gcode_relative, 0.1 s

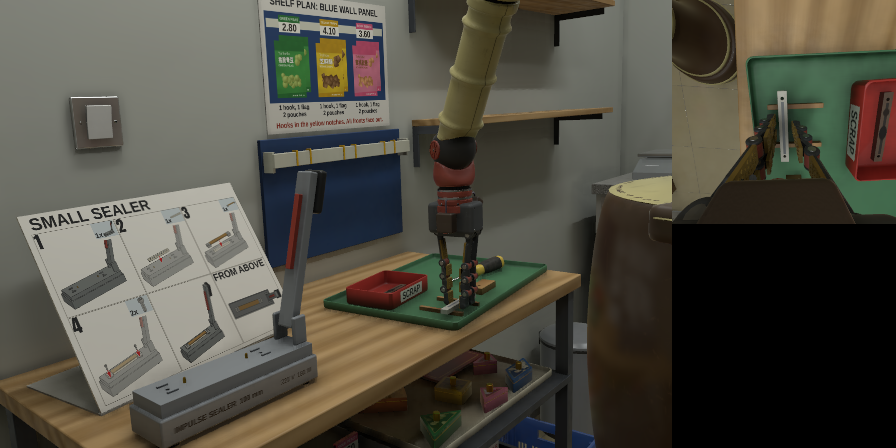R 638 -48 34, -1 0 -100, 88 47 -1, 25. Camera -318 636 380, 90 -41 -17, -42 -90 -5

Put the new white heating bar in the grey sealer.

G91 G1 X-0.5 Y0.1 Z0.1 A0.0 B0.0 C0.0 S7.1
